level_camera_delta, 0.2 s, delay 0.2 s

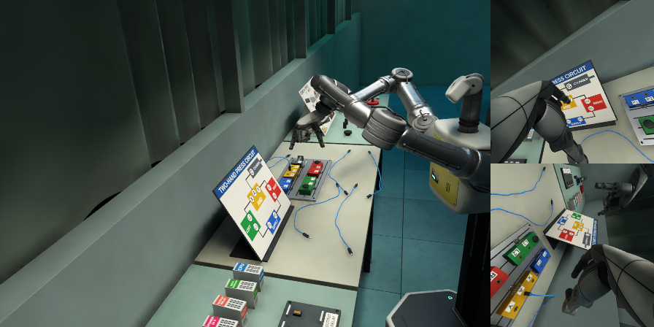R 237 654 1820, -59 74 32, -49 -1 -87, 12, tips 16 31 122, 18 71 123, 7 47 80, -11 44 71. L 189 591 1503, 0 100 0, 100 0 2, 73, tips 9 10 133, 17 -111 135, 7 -47 80, -11 -44 71. Base. Camera 899, -3 40 92, 100 8 0

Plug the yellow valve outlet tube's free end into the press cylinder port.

R500499497500500500500t500500500i500500500m500500500r500500499 L500500497500500500499t500500500i500498500m500500500r500500500 B502487483
